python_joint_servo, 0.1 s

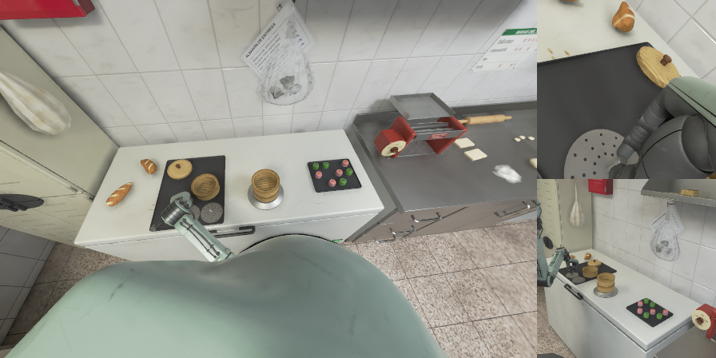R joints -77 9 99 -15 -73 24, 239 543 43, 1 2 -100, 60 80 2, 0, tips 20 43 149, 21 70 150, 8 53 89, -14 49 79. Torso joints 729. Base. Head 26 56. Camera 94 31 847, 50 25 -83, 44 -90 0
arm.servo_j([-1.347, 0.164, 1.726, -0.267, -1.273, 0.420])
arm.gripper.move(0.000)
arm.move_thumb(0.020, 0.043, 0.149)
arm.move_index(0.021, 0.070, 0.150)
arm.move_middle(0.008, 0.053, 0.089)
arm.move_ring(-0.014, 0.049, 0.079)
torso.move(0.729)
base.move(0.000, 0.000, 0.000)
head.move(0.454, 0.975)

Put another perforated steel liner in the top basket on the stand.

arm.servo_j([-1.347, 0.164, 1.728, -0.267, -1.275, 0.420])
arm.move_thumb(0.020, 0.051, 0.147)
arm.move_index(0.022, 0.064, 0.148)
arm.move_middle(0.008, 0.053, 0.085)
arm.move_ring(-0.014, 0.049, 0.075)
